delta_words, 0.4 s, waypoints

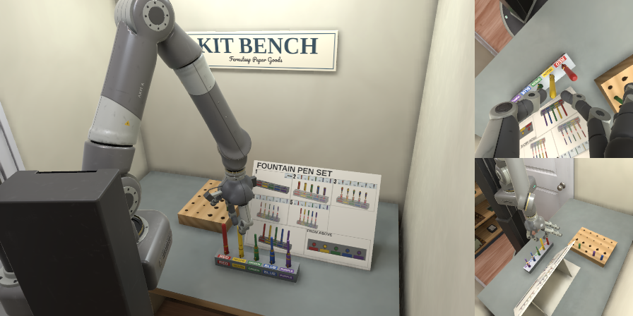R -42 709 941, -2 100 4, -45 -4 89, 25, tips 0 -25 176, 30 124 157, 0 23 178, -30 125 157. Base. Camera 875, -3 45 89, 100 6 0

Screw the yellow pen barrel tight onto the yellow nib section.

R right 1 down 3 ccw 49 open 1t500500500i500499501m500500500r500500500 B500500500
